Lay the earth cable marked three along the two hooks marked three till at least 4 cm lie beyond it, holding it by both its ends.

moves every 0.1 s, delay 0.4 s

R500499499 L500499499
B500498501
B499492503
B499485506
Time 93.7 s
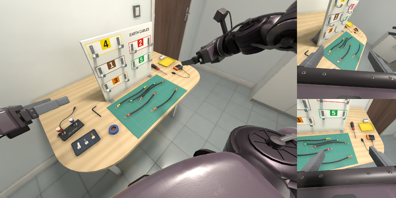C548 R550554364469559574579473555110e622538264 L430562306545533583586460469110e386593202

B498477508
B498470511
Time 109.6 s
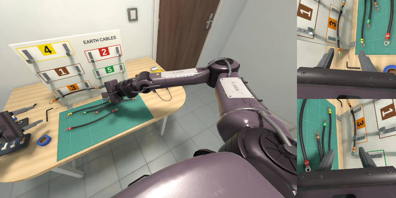C548 R437604356419547534474418551060e568555332 L370604322519547586527582449061e376551190

L501499499
R501499500 L501498499
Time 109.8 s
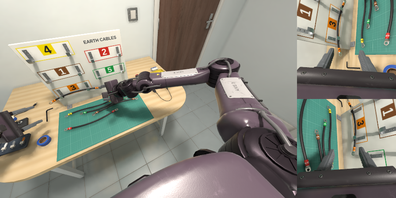C548 R437604356419547534474418551060e568555332 L370604322519547586527582449061e376551190

hold
hold
L501499499
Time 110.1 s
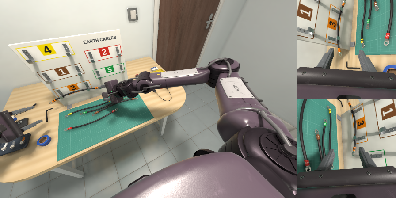C548 R437604356419547534474418551060e568555332 L370604322519547586527582449061e376551190

hold
hold
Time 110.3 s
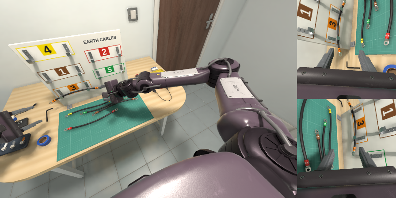C548 R437604356419547534474418551060e568555332 L370604322519547586527582449061e376551190

hold
hold
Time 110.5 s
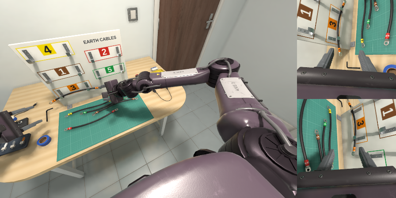C548 R437604356419547534474418551060e568555332 L370604322519547586527582449061e376551190

hold
hold
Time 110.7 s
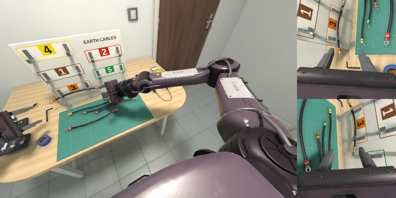C548 R437604356419547534474418551060e568555332 L370604322519547586527582449061e376551189

hold
hold
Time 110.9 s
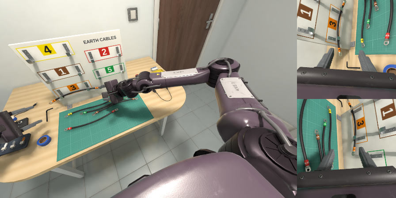C548 R437604356419547534474418551060e568555332 L370604322519547586527582449061e376551189

hold
hold
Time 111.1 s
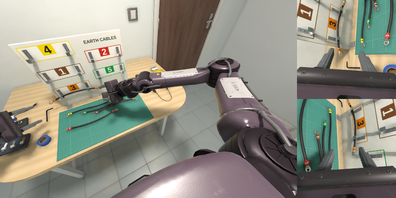C548 R437604356419547534474418551060e568555332 L370604322519547586527582449061e376551189

done
